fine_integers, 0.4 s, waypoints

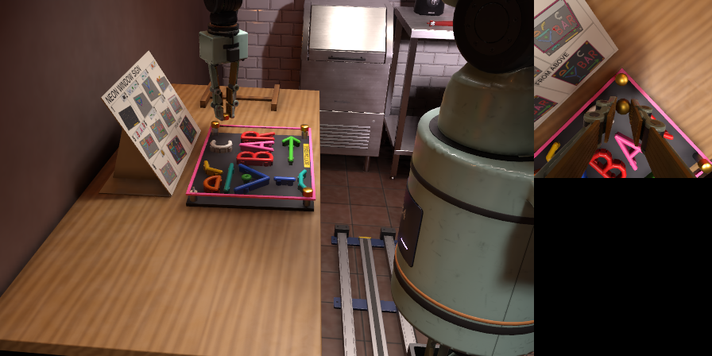R 572 -699 107, 1 -2 -100, -76 -65 1, 25. Base. Camera 330 779 694, 6 -87 -48, -100 -8 2
57178,-69887,10724,28398,-13146,177,2508,0,0,0

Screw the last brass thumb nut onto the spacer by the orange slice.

57654,-61970,10745,31180,-3761,7,1419,-2,0,-2
